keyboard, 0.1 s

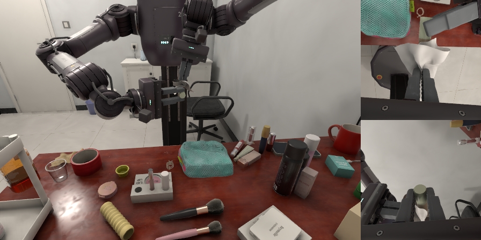R -2 178 528, 86 3 50, -4 100 0, 18. L 6 152 602, -24 97 -2, -97 -24 -8, 3. Base. Camera 428, 0 45 89, 100 1 0

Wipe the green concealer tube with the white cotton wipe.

R> x18 L> d2 f1 s17 z3
